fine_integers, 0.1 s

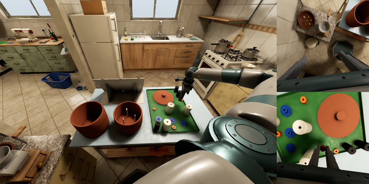R 407 -638 99, 1 0 -100, 63 -77 0, 21. L 365 481 501, 0 0 -100, 0 -100 0, 128. Base. Head -31 43. Camera 123 -43 692, 63 -37 -68, -51 -86 0
40710,-63759,9898,29581,10540,90,2089,36517,48121,50144,-31409,-23,14,12800,0,0,0,-5375,7517

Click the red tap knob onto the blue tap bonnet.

44134,-57000,13661,29833,10036,-15,44,36606,48139,50120,-31419,-24,15,12800,17,-2,-4,-5373,7516
